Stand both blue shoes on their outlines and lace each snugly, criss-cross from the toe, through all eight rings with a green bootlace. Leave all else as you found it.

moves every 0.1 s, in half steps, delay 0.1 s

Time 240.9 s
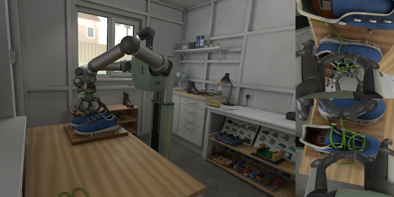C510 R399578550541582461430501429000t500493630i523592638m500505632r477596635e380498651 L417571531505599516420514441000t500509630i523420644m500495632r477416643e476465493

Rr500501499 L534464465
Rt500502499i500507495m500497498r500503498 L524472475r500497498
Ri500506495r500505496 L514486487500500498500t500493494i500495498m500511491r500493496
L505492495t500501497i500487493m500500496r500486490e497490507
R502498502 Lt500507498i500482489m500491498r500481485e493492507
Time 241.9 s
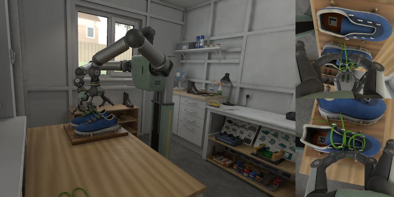C510 R400578550541582461430501429000t500493630i523600631m500506632r477599632e380498651 L420567528506599514421513440016t500518629i523400632m500484630r477397629e478462493

Ri500499501m500497498 L480532522522510498500
Rr500501499 L488524514518506499500t500499500
Rt500501499 L497510509510502500500
Rr500501499 L503502504
hold
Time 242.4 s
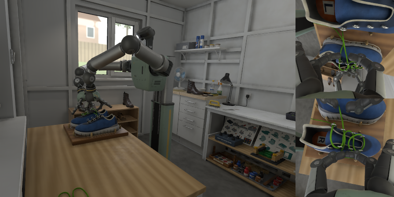C510 R400578550541582461430501429000t500492629i523600632m500507631r477598633e380498651 L416573532509596528418523447016t500517629i523398630m500484631r477398629e476468492

hold
hold
Rm500498499r500502498 L495500507495502493500
L488502512489506486500
L481506520484508479500
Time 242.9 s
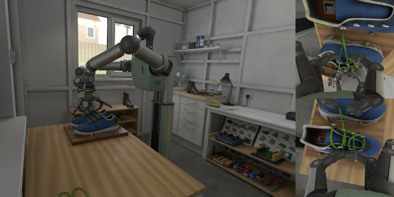C510 R400578550541582461430501429000t500492629i523600632m500507632r477596635e380498651 L415573533514596524418525448015t500517629i523398630m500484631r477398629e471468497

Rt500501499 L478510524483508475500t500499500m500502500
Rm500498498 L487512521487506482500t500499499m500503499
L500514510492502491500t500499500m500501500
L506510501t500499499m500502499
L506504499t500499500m500500501
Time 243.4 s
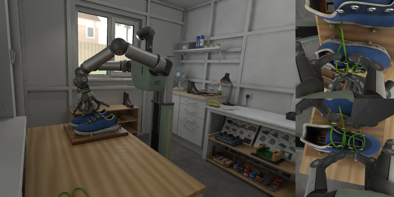C510 R399578550541582461430501429000t500492629i523600632m500507631r477595635e380498651 L412577537528595514420532449013t500516629i523398630m500486630r477398629e458470512

hold
Lm500501501
Lt500496500m500505500
Lt500495500
Lm500506499
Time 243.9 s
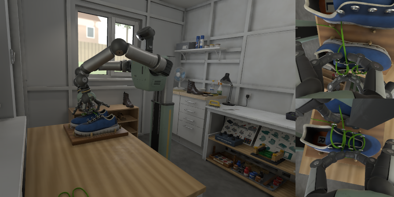C510 R399578550541582461430501429000t500492629i523600632m500507631r477595635e380498651 L412577537528595514420531449007t500514629i523398630m500489631r477398629e458470511

Lt500496500m500505499
Lt500496500m500505500
Rm500498499 Lm500505500
Lt500496500m500505500
Lt500496500m500505500
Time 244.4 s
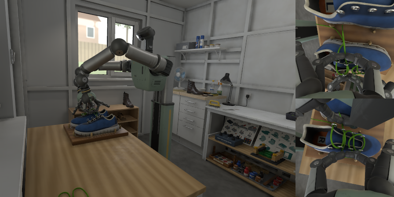C510 R400578550541582461430501429000t500492629i523600632m500507631r477595635e380498651 L412577537528595514420531449000t500509629i523398630m500495631r477398629e458470511

Lt500495499m500505499
Lt500499499m500502499
Lt500495497i500501501m500508495r500501501
Lt500492494i500505505m500513491r500506505
L502498500t500489493i500506505m500517488
R500494500t500498499i500501499m500501499 L502494500498492500500i500506505r500506505
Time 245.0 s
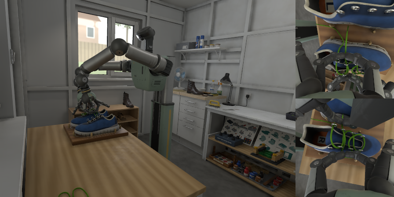C510 R400578550541582461430501429000t500492629i523600632m500507631r477595635e380498651 L412577537528595514420531449000t500509630i523401633m500495632r477402633e458470511

R500490498t500492500i500502498m500507500 L504488499494482503500t500490493i500508506r500506505
R499488496500500502500t500489501i500503497m500510500 L506478499491466506500r500506505
R499488494t500490500 L506470499489452506500i500504503r500507505
R499488494t500494500 L506464497487442506500
R499490496i500504496m500502500 L506462497487440508500e533488468
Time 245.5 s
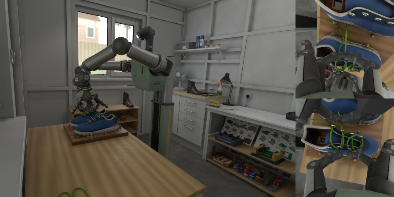C510 R399576549541583461430501429015t500483629i523599632m500516631r477595635e380497650 L412572537520597515438524425000t500508630i523412641m500495632r477409639e464468504

L509464494487444508500r500503502
Rt500501500i500503498 L516470487491456504500r500504502
Rt500501500 L530480474494474501500
Ri500504496m500499500 L541486458496490499500
Ri500502498 L555488445493504497500r500503502
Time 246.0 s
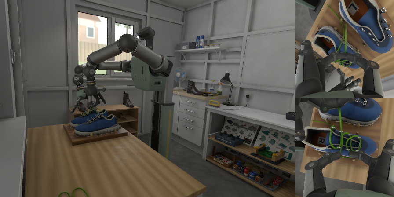C510 R398575549541583461430501429017t500482629i523601631m500517631r477595635e380497650 L417564532511599512471514405000t500508630i523411640m500495632r477415642e475465495

L564490440489512496500r500504502
L561490446481518495500e525472493
L549490459477524496500r500502501e512468508
L542490464477526496500r500502501e506470511
L541490466479524496500
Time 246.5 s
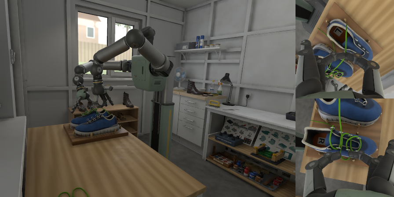C510 R398575549541583461430501429015t500482629i523603629m500516631r477595635e380497650 L432562517515599493456500410000t500508630i523411640m500495632r477419644e482458493

L537490469486518499500
L532490474494508499500
L525488479
L518490487
L511494494
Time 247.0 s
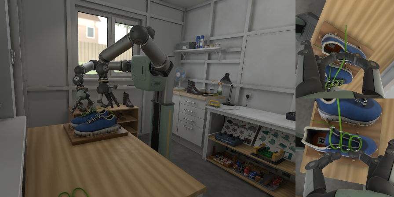C510 R398575549541583461430501429015t500482629i523603629m500516631r477595635e380496650 L439560510514598485449495414000t500508630i523411640m500495632r477420645e488455490

hold
hold
hold
hold
R500494502501492504500 L506496497
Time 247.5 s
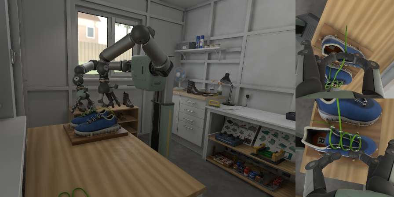C510 R398575549541583461430501428015t500482629i523603629m500516631r477595635e380496650 L440559509515598485449495414000t500508630i523411640m500495632r477420645e488455490

R499490504500482510500 L509494492
R497486509499466516500 L509496494
R496480513498452525500
R493474516498436533500 L499496504500492502500
R491470518499426537500 L493494507501482504500
